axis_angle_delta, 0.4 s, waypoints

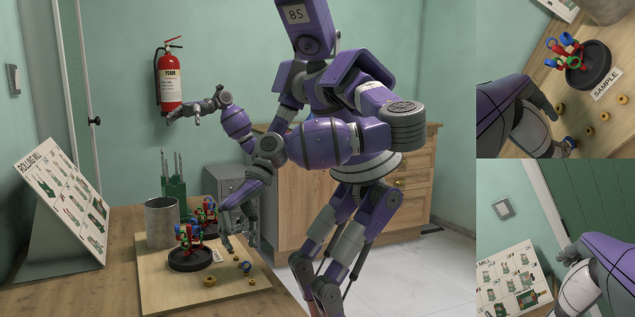R 527 -214 1079, 47 74 -49, 88 -45 16, 96, tips 15 -12 123, 21 106 124, 4 106 125, -13 107 122. L 507 435 875, -1 40 -92, -100 -2 1, 21, tips 15 -22 125, 15 -72 126, 6 -44 74, -10 -41 66. Base. Camera 707 1115 1224, -28 -94 -22, -96 29 -3

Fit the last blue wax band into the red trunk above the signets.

right position: 0.0 0.0 0.0; thumb: 0.0 0.0 0.0; ring: 0.0 0.0 0.0
left position: -0.3 1.3 -1.1; rotation: 0.54 0.07 -0.84 1.2; thumb: 0.0 0.0 0.0; index: 0.0 0.0 0.0; middle: 0.0 0.0 0.0; ring: 0.0 0.0 0.0
base: 0.0 0.0 0.0
